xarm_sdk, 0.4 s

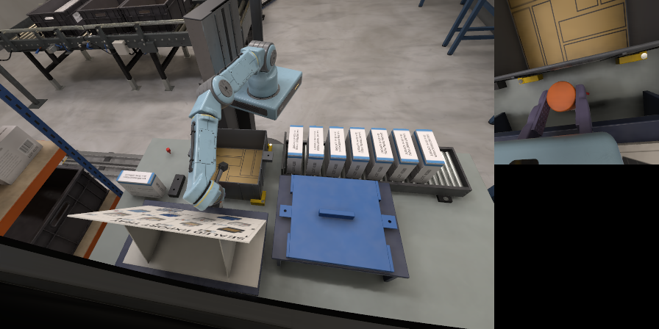R 220 -602 109, -16 41 -90, 93 36 0, 37. Base. Camera 569 -849 813, -38 46 -80, 85 51 -12
arm.set_servo_cartesian([219.9, -602.3, 108.7, -179.7, -26.0, 110.7])
arm.set_gripper_position(438)
base.move(0.0, 0.0, 0.0)

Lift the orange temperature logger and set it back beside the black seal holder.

arm.set_servo_cartesian([220.5, -597.7, 110.6, -179.7, -26.3, 110.7])
arm.set_gripper_position(4)
